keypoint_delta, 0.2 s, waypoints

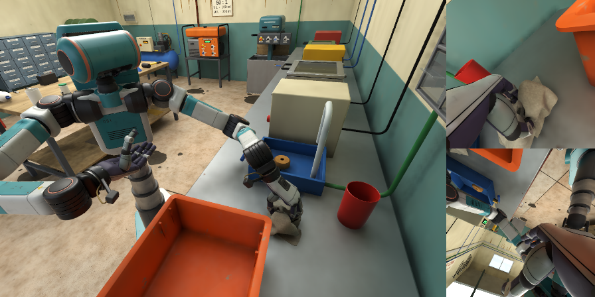R -242 312 507, 47 -57 67, 9 79 60, 92, tips 14 -6 122, 21 101 120, 4 101 123, -13 102 119, -28 99 100. L 167 569 439, -2 100 -4, -86 0 52, 43, tips 15 -15 122, 21 -72 123, 4 -75 123, -12 -75 119, -28 -83 106. Camera 596, -3 56 83, 100 4 0

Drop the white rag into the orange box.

R500499500500497496501505502t500500500i500500500m500500500r500500500l500500500 L500500500506500496493500503t500496500i500504500m500505500r500505500l500505501
